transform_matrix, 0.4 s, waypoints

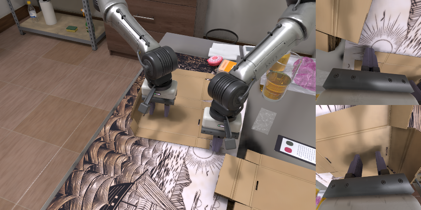R 620 -18 36, 0 0 -100, 8 -100 0, 36. L 692 170 24, 17 2 -98, 8 -100 0, 0. Base. Camera 1160 153 605, -68 -22 -70, -31 95 0
right matrix: 0.997 0.081 0.004 0.620 0.081 -0.997 0.002 -0.018 0.004 -0.002 -1.000 0.036; gripper: 0.036
left matrix: 0.981 0.084 0.173 0.692 0.082 -0.996 0.017 0.170 0.174 -0.002 -0.985 0.024; gripper: 0.000
base: 0.000 0.000 0.000

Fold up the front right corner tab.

right matrix: 0.996 0.089 -0.004 0.621 0.089 -0.996 0.000 -0.032 -0.004 0.000 -1.000 0.016
left matrix: 0.981 0.084 0.173 0.693 0.082 -0.997 0.017 0.168 0.174 -0.002 -0.985 0.022
